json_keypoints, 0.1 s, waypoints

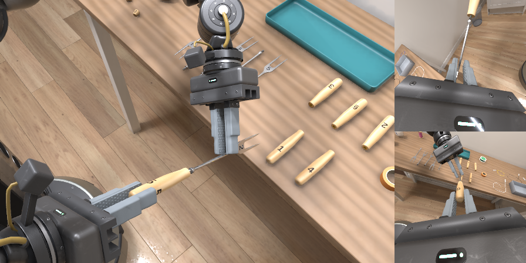R 462 335 225, -12 87 -47, 84 34 42, 19. L 432 496 144, 72 -47 -52, -69 -42 -59, 14. Camera 673 309 664, -47 27 -84, 56 82 -5
{"right": {"points": [476.3, 230.2, 281.7, 445.4, 328.3, 216.8, 477.8, 341.6, 232.9]}, "left": {"points": [345.7, 552.3, 205.8, 420.1, 489.2, 133.9, 443.8, 503.6, 153.9]}}

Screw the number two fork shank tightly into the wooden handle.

{"right": {"points": [476.6, 229.7, 281.5, 459.1, 329.8, 216.8, 464.3, 339.5, 233.5]}, "left": {"points": [370.2, 562.3, 220.4, 420.6, 490.4, 136.8, 449.4, 502.4, 150.9]}}
